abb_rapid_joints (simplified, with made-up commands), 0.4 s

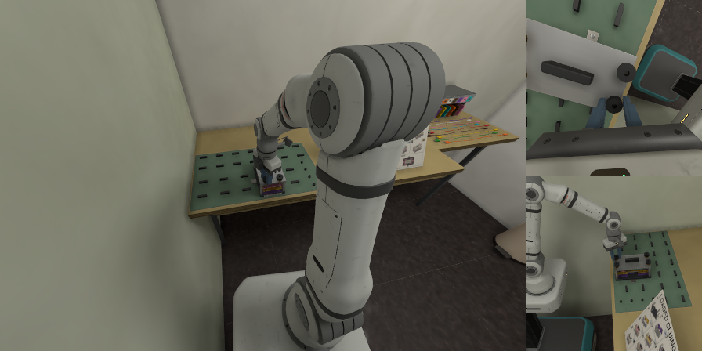R joints -11 11 118 0 51 72, 478 81 950, 0 0 -100, -88 -48 0, 28. Torso joints 423. Camera 4 141 1456, 69 -7 -72, -10 -99 0
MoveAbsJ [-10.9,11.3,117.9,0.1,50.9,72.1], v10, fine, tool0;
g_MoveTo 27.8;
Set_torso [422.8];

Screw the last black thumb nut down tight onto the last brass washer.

MoveAbsJ [-11.0,11.3,118.0,0.1,50.8,127.1], v10, fine, tool0;
g_MoveTo 14.7;
